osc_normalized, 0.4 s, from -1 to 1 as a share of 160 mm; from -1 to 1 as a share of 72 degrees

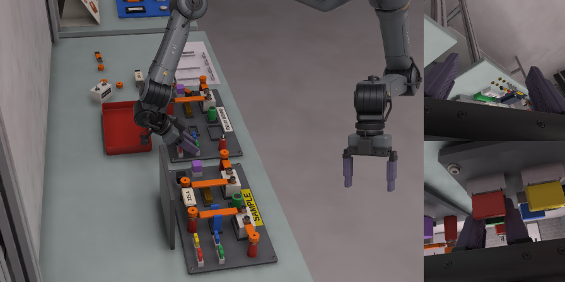R 424 -65 41, -60 37 -70, -53 -85 0, 28. L 363 505 237, 31 41 -86, -26 90 34, 94. Base. Camera 1332 897 1098, -57 -55 -61, -72 69 5

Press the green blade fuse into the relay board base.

[0.000, 0.000, 0.000, 0.000, 0.000, 0.000, 0.13, 0.000, 0.000, 0.000, 0.000, 0.000, 0.000, -1.00, 0.000, 0.000, 0.000]
